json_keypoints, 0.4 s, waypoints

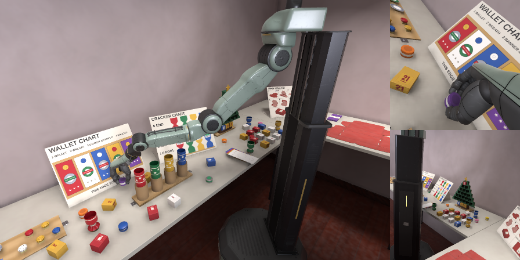R 821 133 59, 0 0 -100, 96 -26 0, 30, tips 19 29 149, 31 77 151, 8 79 150, -14 49 73. Base. Camera 420 973 727, 2 -91 -42, -100 -1 -2
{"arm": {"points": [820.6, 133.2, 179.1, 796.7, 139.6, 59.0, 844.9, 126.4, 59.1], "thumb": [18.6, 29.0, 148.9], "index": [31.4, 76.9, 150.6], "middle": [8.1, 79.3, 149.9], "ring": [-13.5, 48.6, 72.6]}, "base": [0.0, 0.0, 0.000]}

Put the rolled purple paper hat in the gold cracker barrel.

{"arm": {"points": [802.4, 128.5, 259.7, 785.4, 133.6, 139.7, 819.7, 123.9, 139.7], "thumb": [20.6, 40.5, 146.4], "index": [30.4, 69.0, 148.8], "middle": [8.1, 75.3, 147.9], "ring": [-13.6, 50.1, 68.6]}, "base": [0.0, 0.0, 0.001]}
